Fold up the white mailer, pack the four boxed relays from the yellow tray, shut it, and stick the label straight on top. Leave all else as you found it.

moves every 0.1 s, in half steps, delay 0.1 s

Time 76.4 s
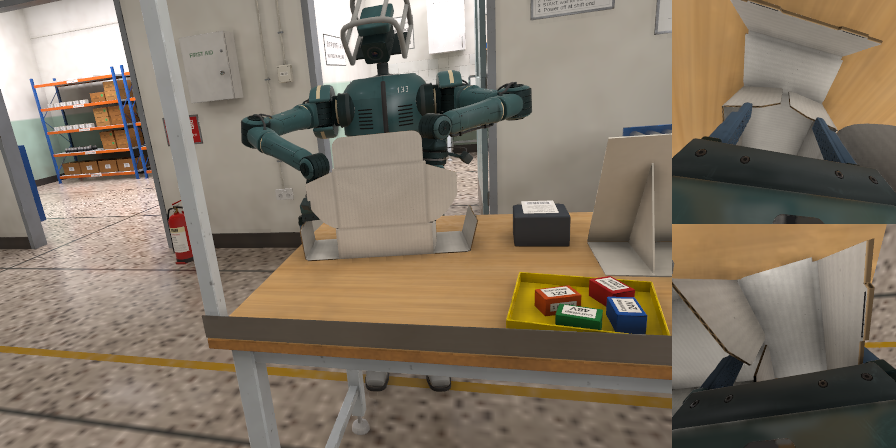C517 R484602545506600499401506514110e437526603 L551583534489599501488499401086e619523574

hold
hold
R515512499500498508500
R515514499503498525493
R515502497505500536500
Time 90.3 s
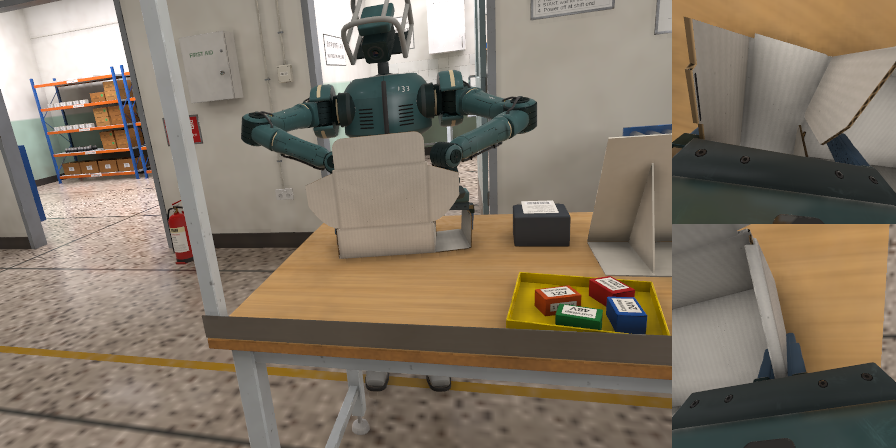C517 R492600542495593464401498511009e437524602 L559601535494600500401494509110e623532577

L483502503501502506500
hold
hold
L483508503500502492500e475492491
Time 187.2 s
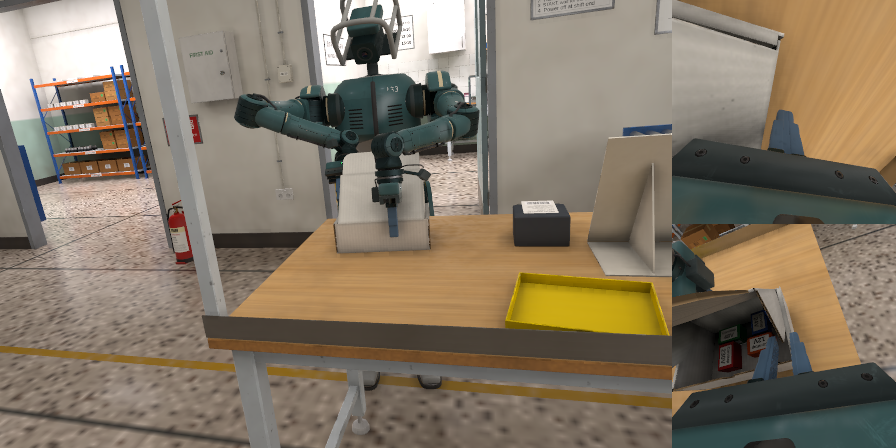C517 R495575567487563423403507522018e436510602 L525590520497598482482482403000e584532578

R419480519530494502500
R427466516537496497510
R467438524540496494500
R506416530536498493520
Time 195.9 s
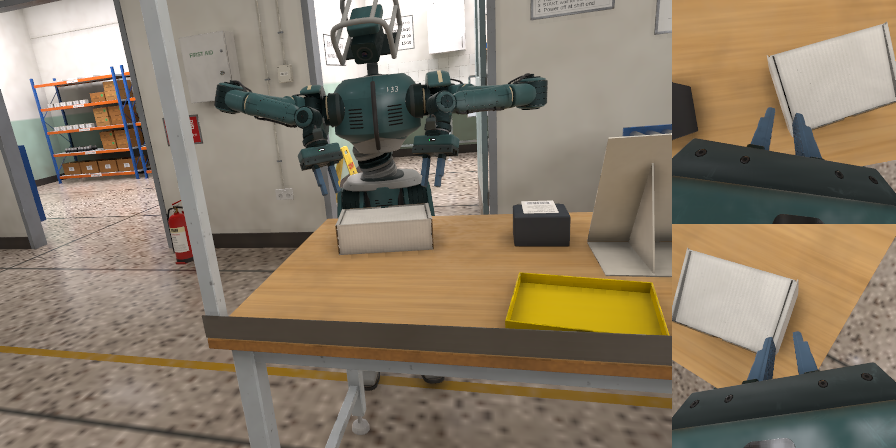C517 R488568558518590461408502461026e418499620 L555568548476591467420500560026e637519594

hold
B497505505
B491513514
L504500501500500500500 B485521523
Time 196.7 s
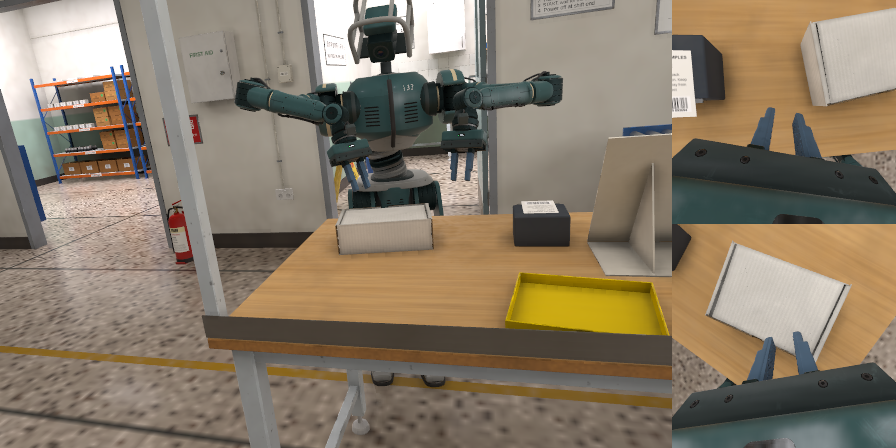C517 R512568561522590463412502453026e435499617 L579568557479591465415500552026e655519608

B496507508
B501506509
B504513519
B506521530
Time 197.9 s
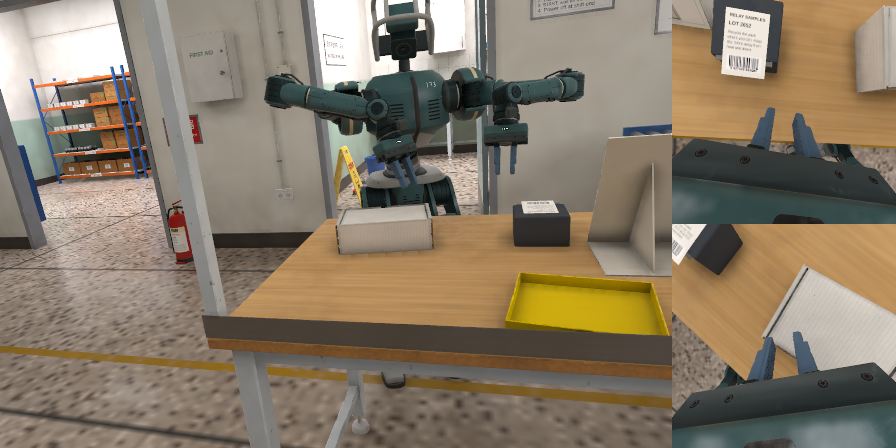C517 R541568556526590466419502442026e460499601 L608568562484591463409500541026e679519624

hold
hold
L512500492504486523500
L523498486507474546500
L532498484508468554500
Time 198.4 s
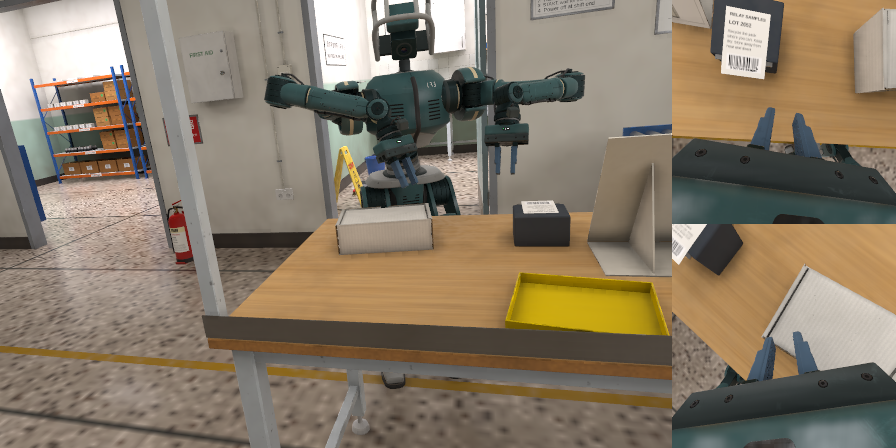C517 R542568556527590466419502442026e460499601 L609568561480591463407495537026e680520626

L530498481508468554500
L528498481507466556500
L528498481507466556500
L528498483508468554500
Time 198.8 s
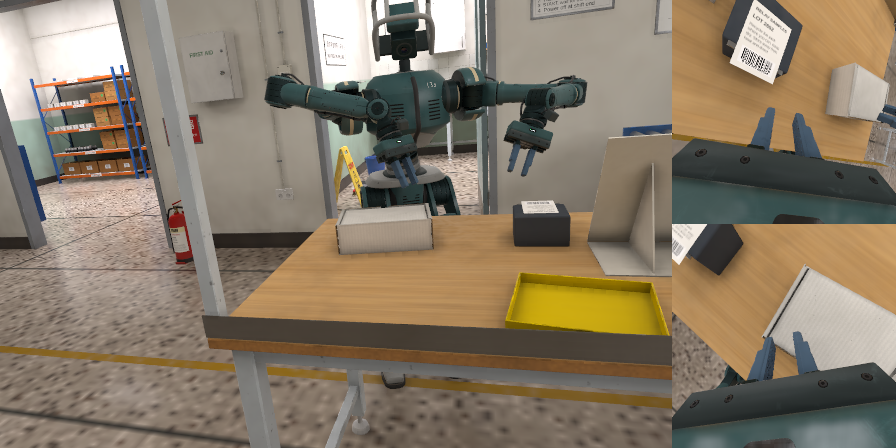C517 R542568556527590466419502441026e460499601 L615567557454579460412455514026e688526638

L528498483508468554500
L528498483508468554500
L528496483507468556500
L528496481505468556500
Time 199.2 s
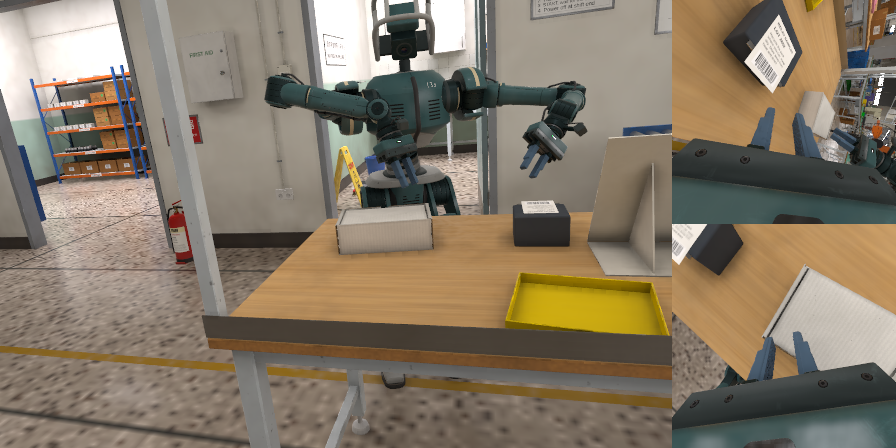C517 R542568556526590466419502441026e460499601 L621567554436559450436423492026e691530647

L528498481508468554500
L526498483508468554500
L525498485506468552500
L518498489504480533500
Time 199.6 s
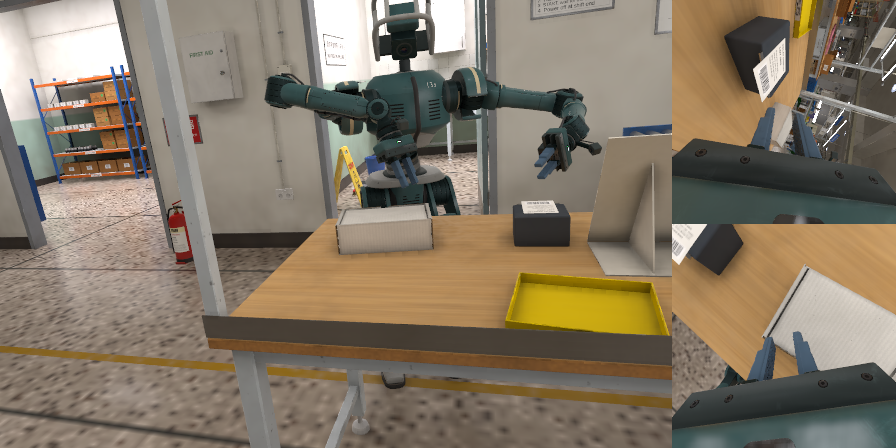C517 R542568556526590466419502441026e460499601 L627566550430534437476406477026e692536654

hold
hold
L498500502500500500500
hold
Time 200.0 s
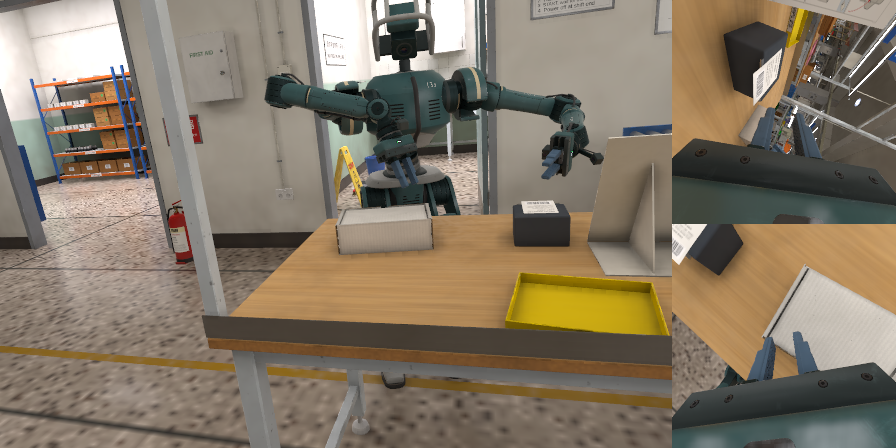C517 R542568556526590466419502442026e460499601 L630566548432524431492404474026e692540656

L498508498500500500508
L492542488e484542489
L484574477500502500507e467576481
L479574471e462574476
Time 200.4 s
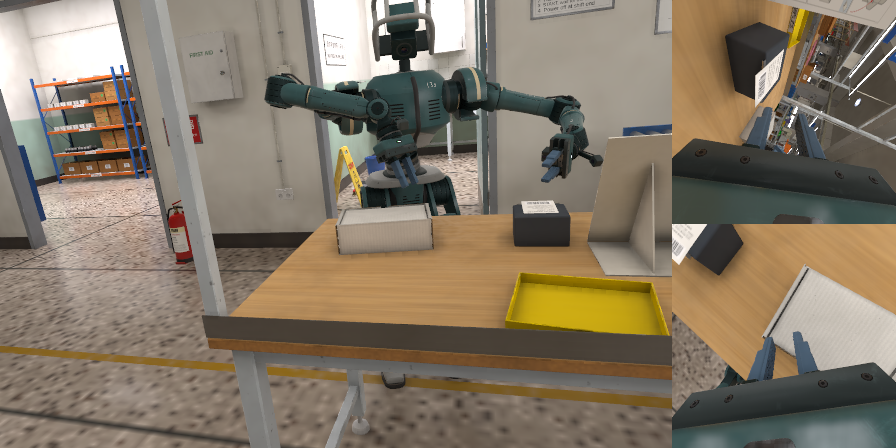C517 R542568556526590466419502441026e460499601 L630567548432524431492404474033e690543655

L475546471500502500500e467552473
L471524470e473532470
L473514472500500498464e480518469
L483504480
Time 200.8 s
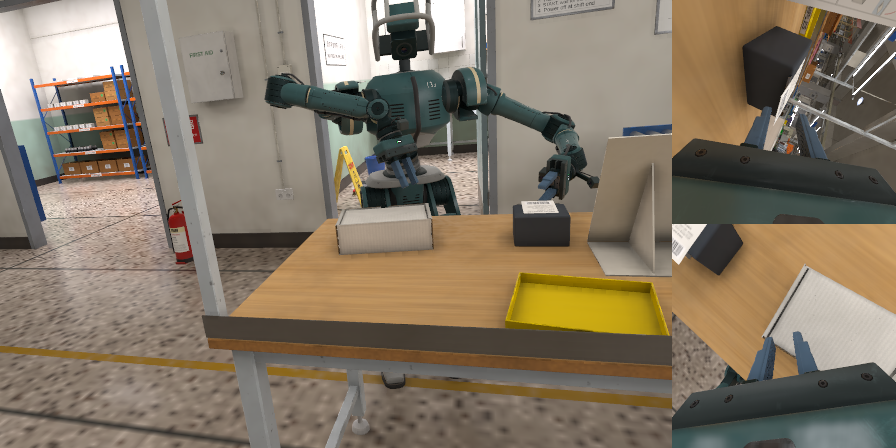C517 R542568556526590466419502442026e460499601 L624581541431524432492404474036e683555649

L495496493
L500494500
L500494500
L500496500
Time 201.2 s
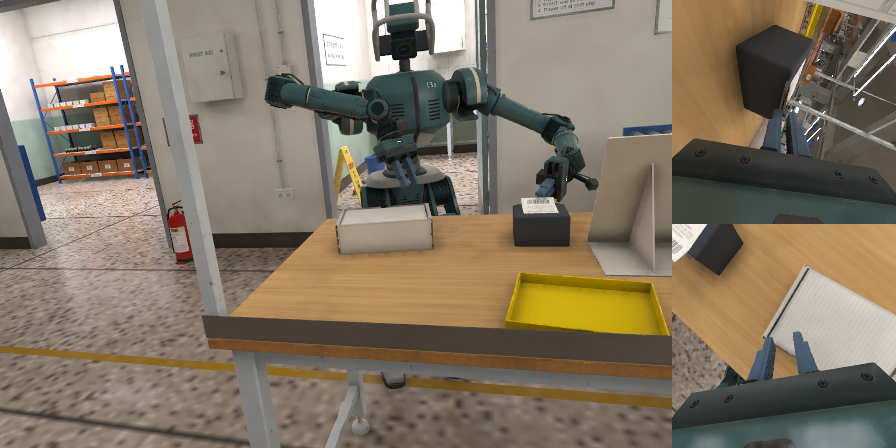C517 R542568556526590466419502441026e460499601 L622581539431525432491404474004e682556647

L500494500
L502476500
L504452503
L509424508
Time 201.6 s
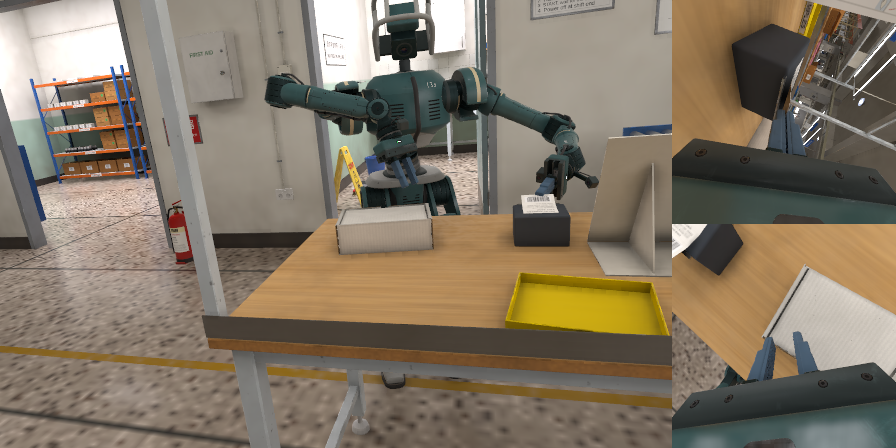C517 R542568556526590466419502441026e460499601 L622578539431525432491404474000e683554647

L510412510
L509438508
hold
L500498500
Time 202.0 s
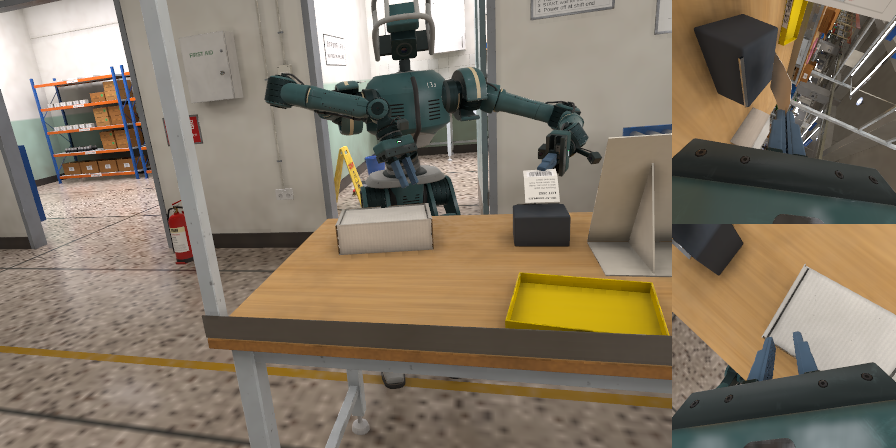C517 R542568556526590466419502441026e460499601 L624563540431525432491404474000e688545648

L498500500500500502500
hold
L500500500
hold
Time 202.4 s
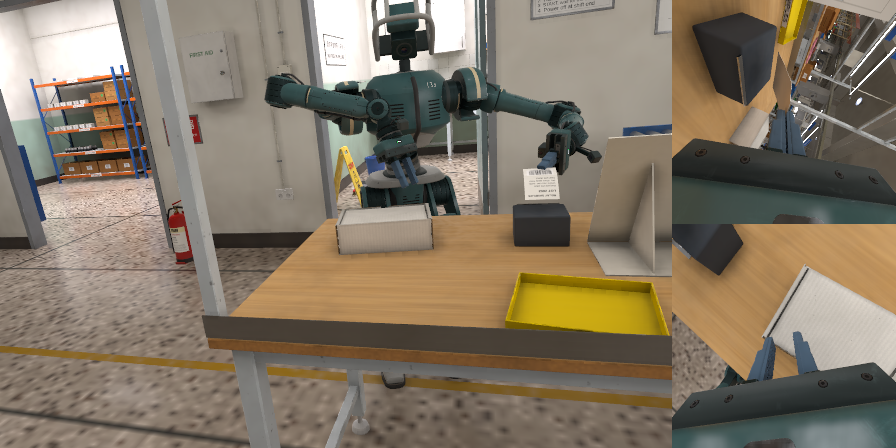C517 R542568556526590466419502441026e460499601 L624563541431525432492404474000e688545648

hold
L454500505500498500500
L416500512500496498500
L424498512500496500500
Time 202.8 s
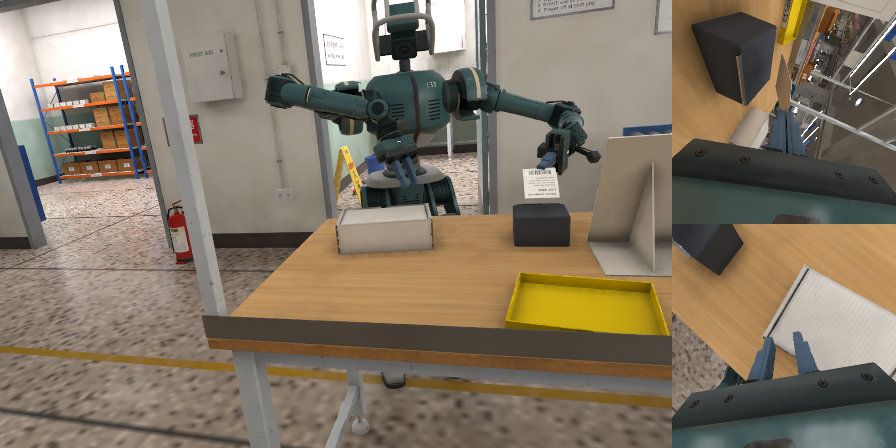C517 R542568556526590466419502441026e460499601 L621563541432525431492404474000e687545647

L460498508
L476502506500498500500
L479500504
L475498503
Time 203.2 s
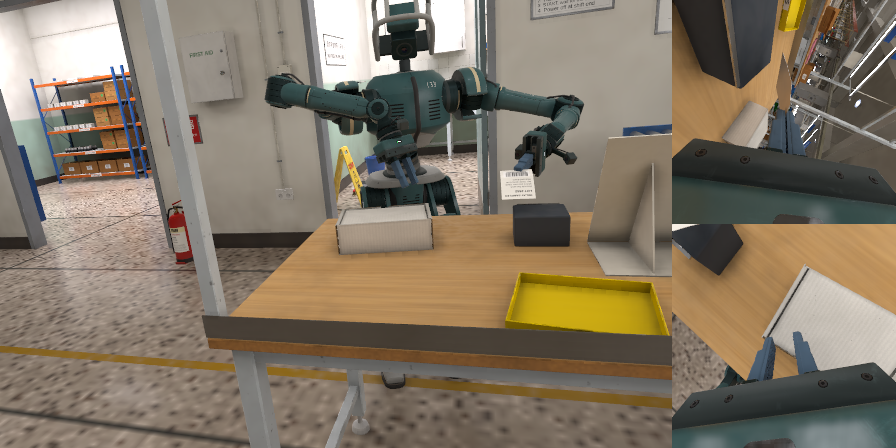C517 R542568556526590466419502441026e460499601 L609563543433524430492404474000e687539642

L467500504502502502500e496446469
L475500505502500500500e493422462
L485502503e490424466
Re500498500 L485500503500498500500e489444473
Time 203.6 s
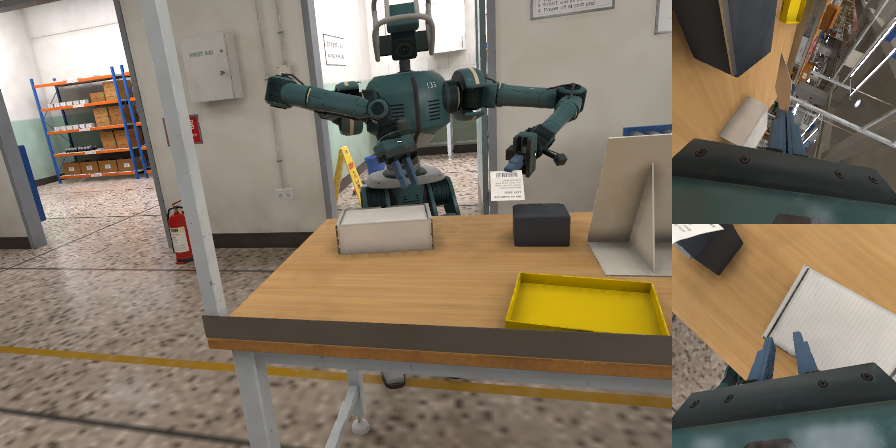C517 R542568556526590466419502442026e460499601 L603563543433525430493404473000e687528636

Re500502500 L471502504e480452466
Re500500500 L435500510500496500500e457436441
L406500514500494498500
L395502514501492496500e424452420
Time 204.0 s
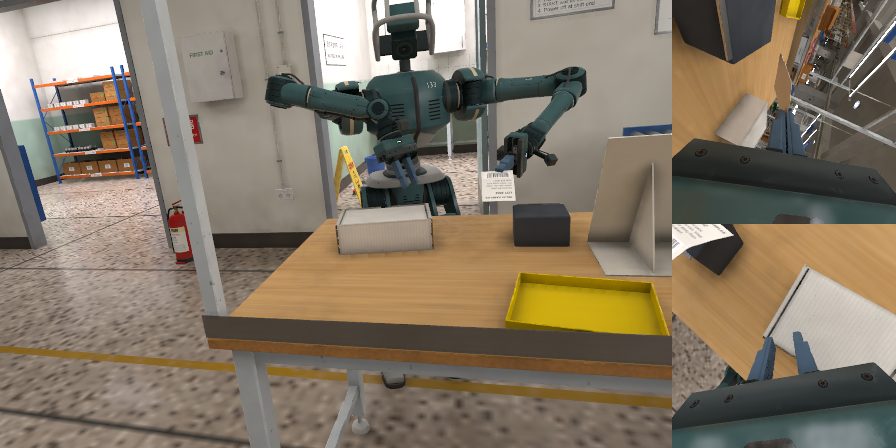C517 R542568556526590466419502441026e460499601 L595562544434524429494404474000e682515627

R491498494 L395502516500492498500e423476428
R462492474498502500500 L395502518500494500500e412484430
R435486457 L391500517500494500500e403484434
R423484448496502499500 L389500515500494500500
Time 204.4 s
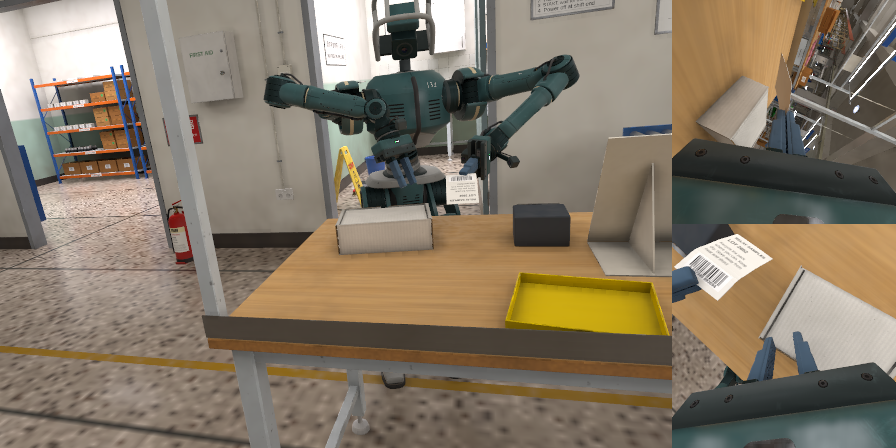C517 R539568554526590466419501442026e458499603 L573563547438525425494404473000e665508611

R423484448496504499500 L391500515500494500500
R425482448496504499500 L393500516500494500500
R425484448496504499500 L391500517500494500500
R423486448 L391498517500494500500
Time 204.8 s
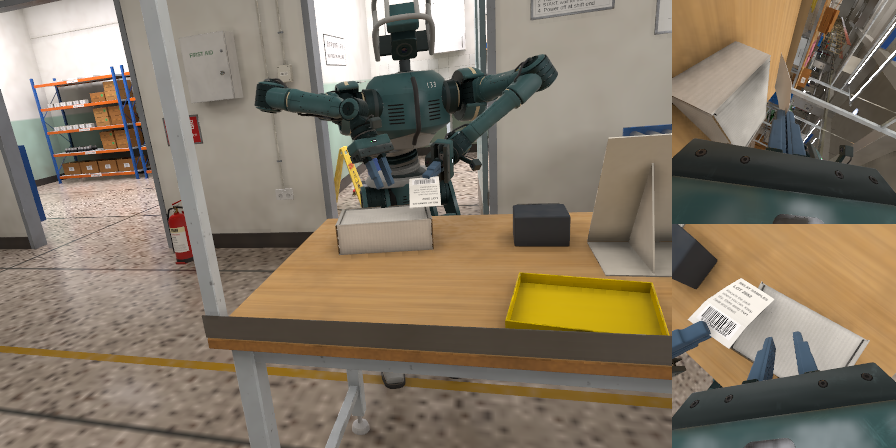C517 R522564543526589463417501444026e450502609 L549563551442525423495404473000e642507600

R431488456496502499500 L391500517500494500500
R462492474 L393500516500494500500
R489496492 L406498514500494500500
L445498510
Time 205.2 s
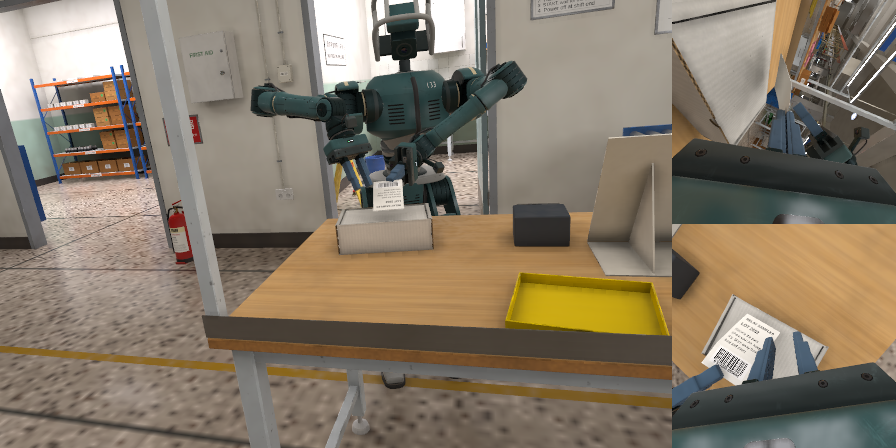C517 R509562535527588461417501445026e446505613 L526563554445525420496404473000e619509596

hold
hold
hold
R509520504e505496495 L504532501500504500500
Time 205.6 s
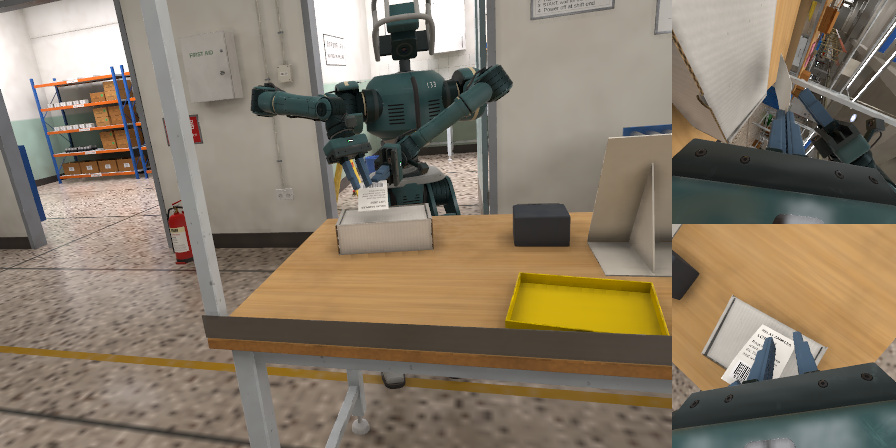C517 R509562534526588461417500445026e446504613 L519563555447525419497404472000e612510596

R519540508 L509560504500506500500
R525548509 L509564508
R521550508 L504550509
R511556506 L500540510
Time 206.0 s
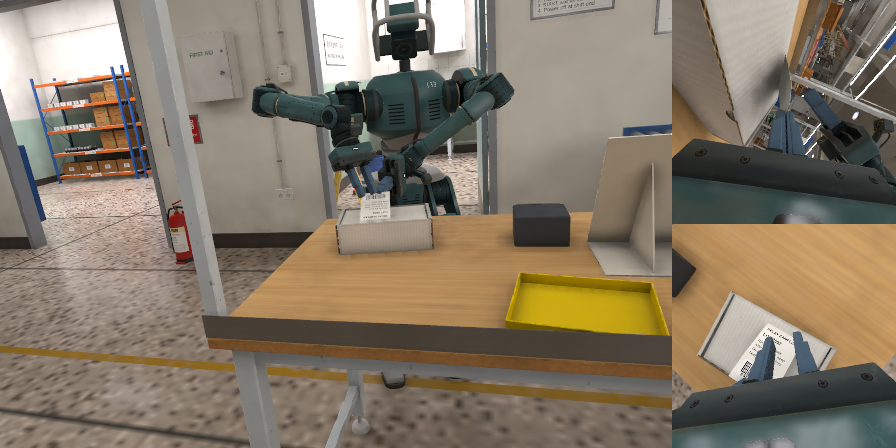C517 R512567535526588461417500445026e448505611 L520571555445525421496404472000e612516595

R504560503 L501534506
R500554500 L500520502
R500540500
R500522500 L500500500
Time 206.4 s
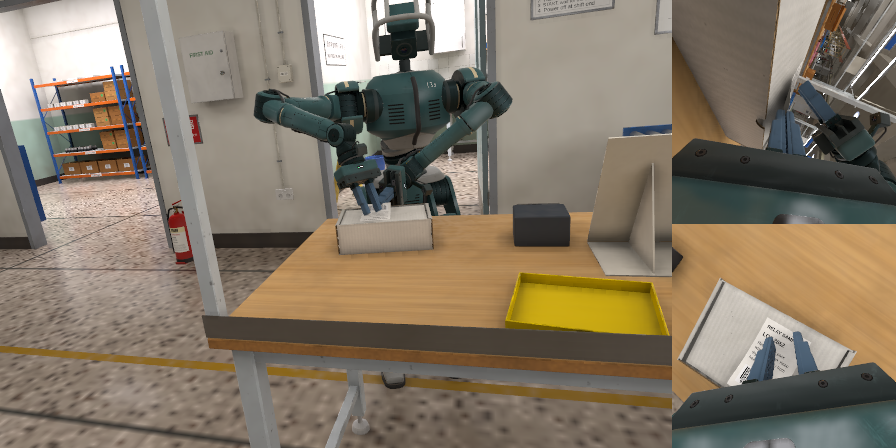C517 R514580536526588461417500445026e449509608 L520579557445525421496404472000e611522596

hold
hold
R500508502502500500500 L500498500500500500514
L499496504
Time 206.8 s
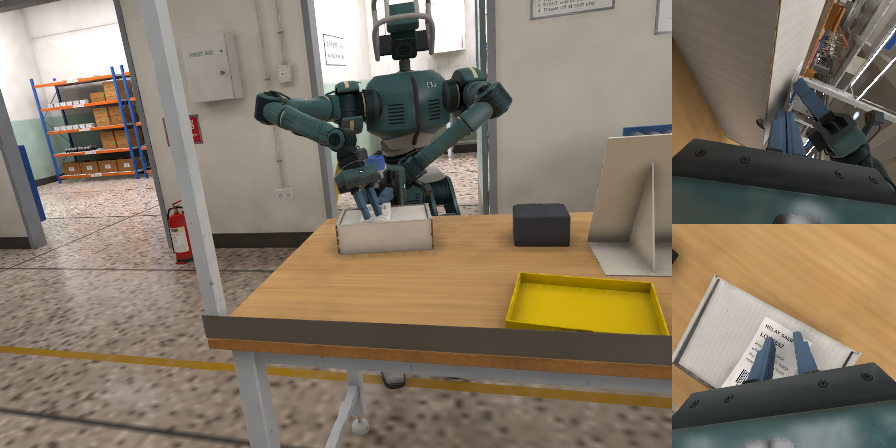C517 R514582536526588460417500445026e449510608 L520579557445525421496404473000e611522596

L502494519
L508496534500500500505
L516492542
R499506504 L528486544500500500511
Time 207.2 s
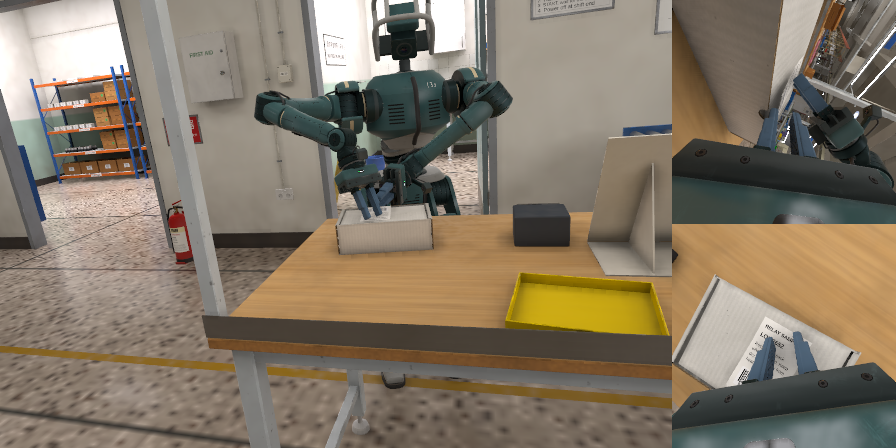C517 R514582536526588460417500445026e449510608 L521578561445525421496404473018e611521596

R501496516 L547472540
R504486531 L564460535500500500514
R504486542e486490518 L575454535
R506498544e486492518 L571458532
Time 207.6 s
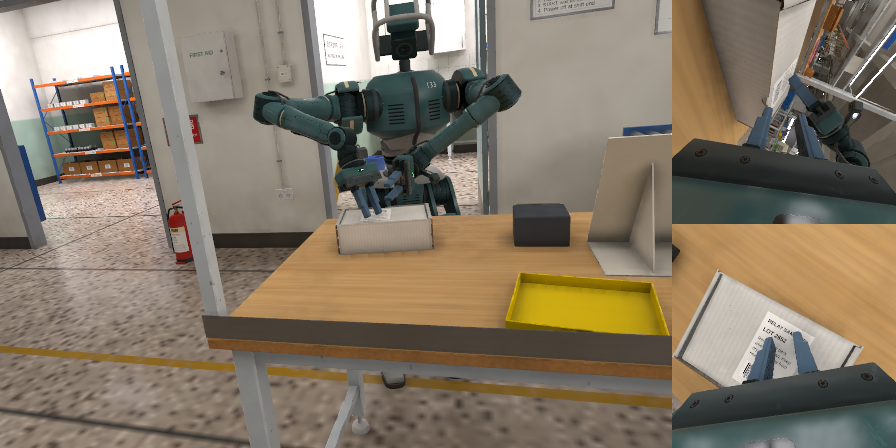C517 R514581539526588461417500445026e448509610 L530573570444525421496404472037e619516595

R502514529 L543474519
R502522513 L515490505
R499518504
R501508504
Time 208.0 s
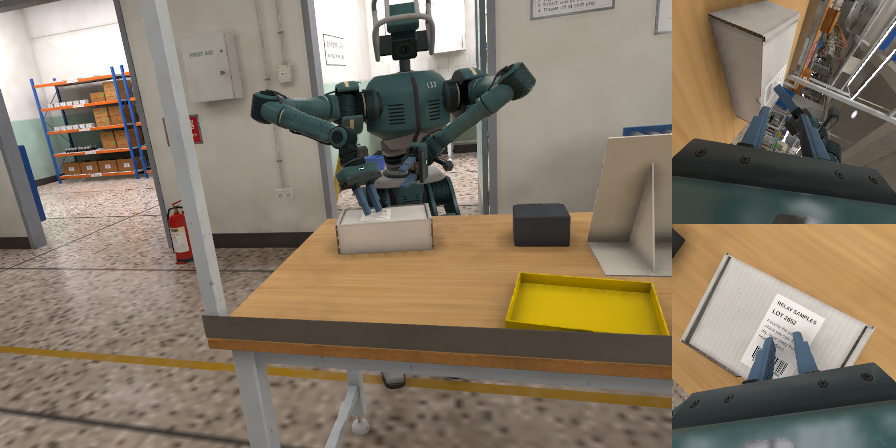C517 R515582546526588460416500445026e446509612 L540567575444525421496404473040e628510596

R503496517 L500502500
R504486531
R504486542
R506498544
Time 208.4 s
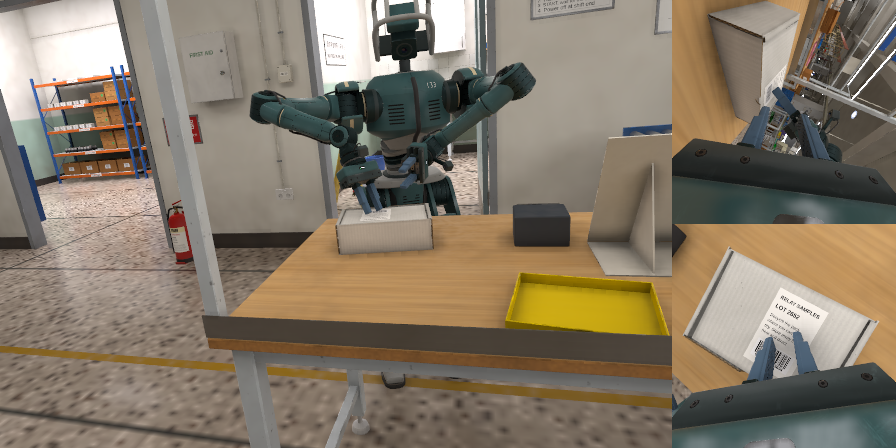C517 R515581548526588461417500445026e444509614 L540567575445525421496404473040e628510596

R502514529
R502522513
R502516502
R500504502
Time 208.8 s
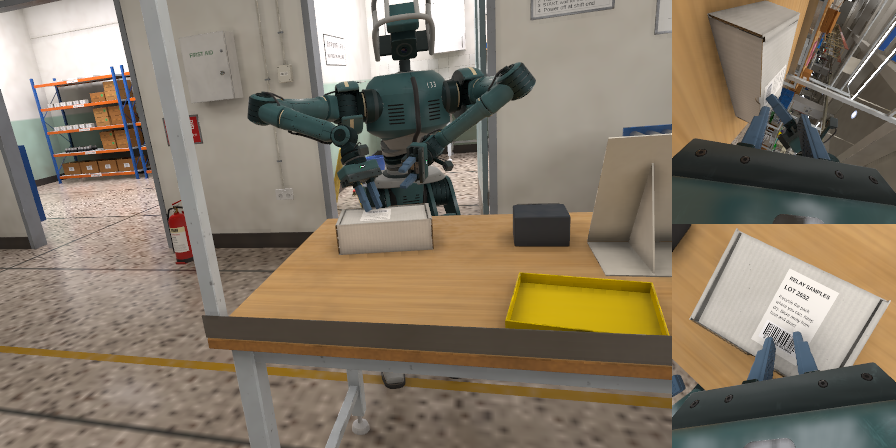C517 R516582555526588460416500445026e442510616 L540567575444525421496404473040e628510596

R497474504
R489440506502500500512
R470426508
R448438514500500500522
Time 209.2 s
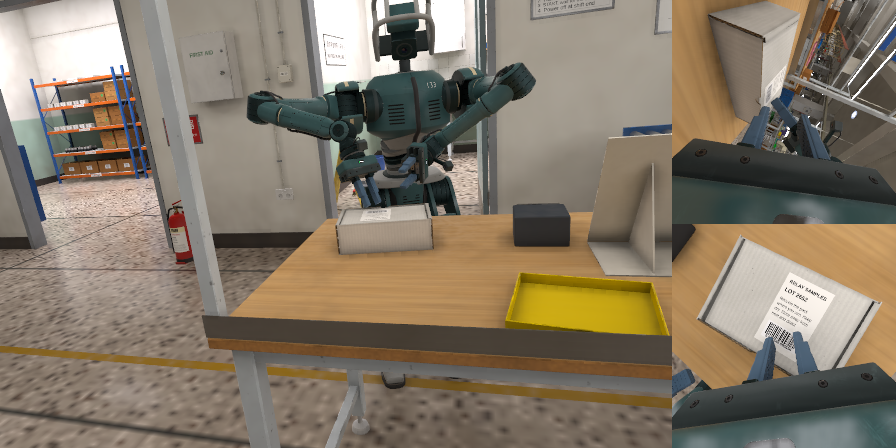C517 R515576556526588460416500445027e441509618 L540567575444525421496404473040e628510596

R437450518
R435454520500500500515
R433456521
R437462520
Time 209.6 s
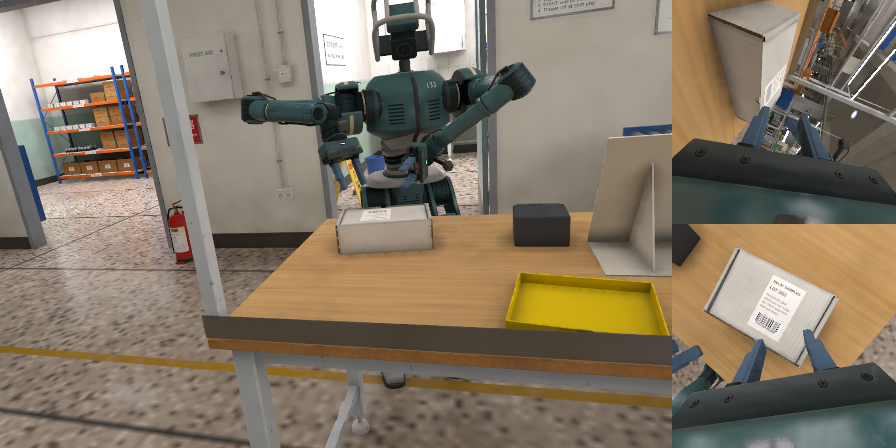C517 R503564559526588460416500445057e434510632 L540567575444525421496404473040e628510596

R461476513
hold
hold
hold
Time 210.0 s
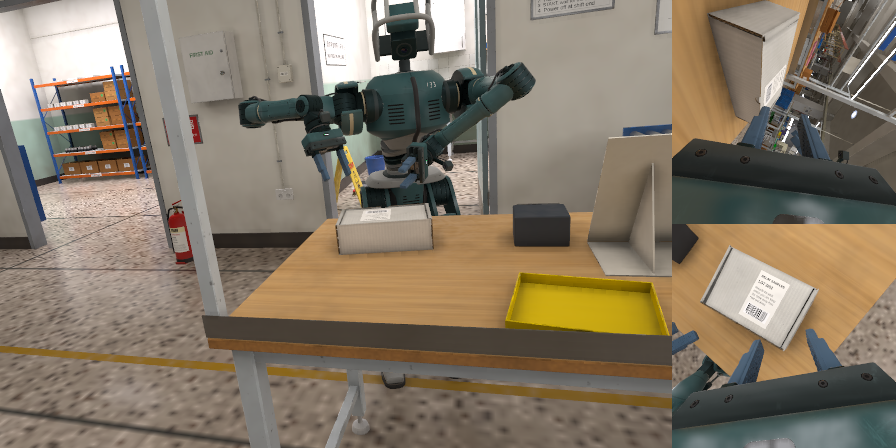C517 R494559562526588460417500445060e430514640 L540567575444525421496404473040e628510596

hold
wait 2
L498500502
hold
hold
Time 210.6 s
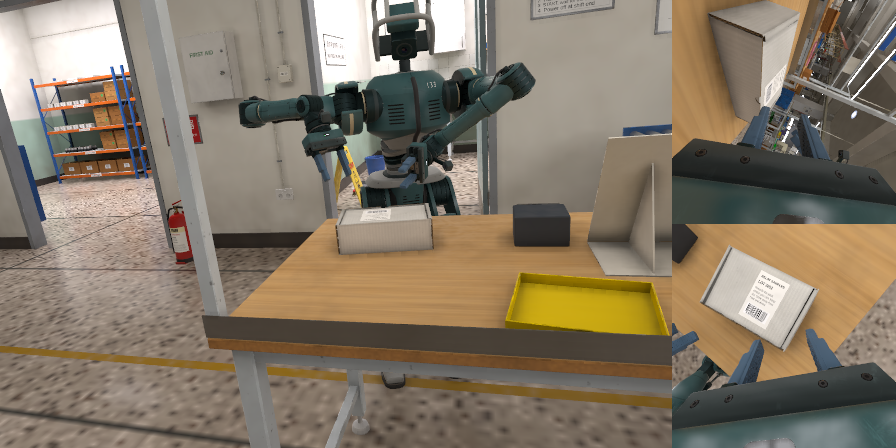C517 R494559562526588461416500445060e430513640 L539567575444525421496404473040e628510596

hold
hold
hold
hold
